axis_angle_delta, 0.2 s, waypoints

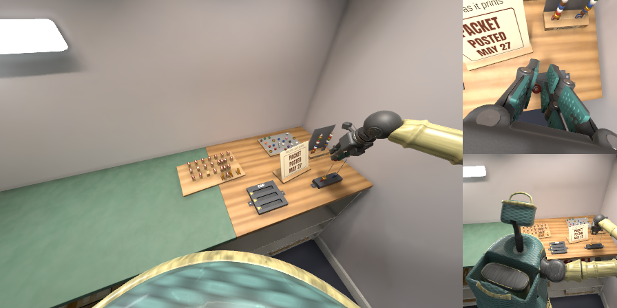R 699 -386 197, 40 3 -91, 8 -100 0, 15. Base. Camera 132 11 668, 73 10 -68, 14 -99 0

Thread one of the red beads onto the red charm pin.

position: -0.4 0.1 -1.6; gripper: 1.3
base: 0.0 0.0 0.0
